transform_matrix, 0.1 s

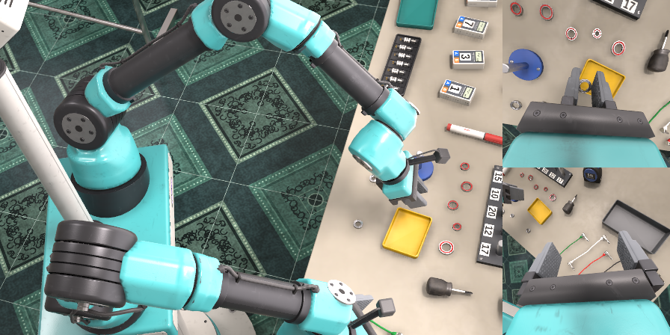R 555 -383 232, 67 30 -68, 38 -92 -4, 94. L 697 -42 90, 46 -11 -88, -25 -97 -1, 23. Camera 445 -921 1546, -5 57 -82, 99 -8 -12
right matrix: 0.638 0.382 0.669 0.555 0.235 -0.924 0.302 -0.383 0.733 -0.036 -0.679 0.232; gripper: 0.094
left matrix: 0.850 -0.251 0.463 0.697 -0.224 -0.968 -0.115 -0.042 0.477 -0.006 -0.879 0.090; gripper: 0.023

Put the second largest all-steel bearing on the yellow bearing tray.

right matrix: 0.638 0.382 0.669 0.555 0.235 -0.924 0.303 -0.383 0.733 -0.036 -0.679 0.232
left matrix: 0.835 -0.310 0.455 0.687 -0.275 -0.951 -0.143 -0.074 0.477 -0.006 -0.879 0.070; gripper: 0.013
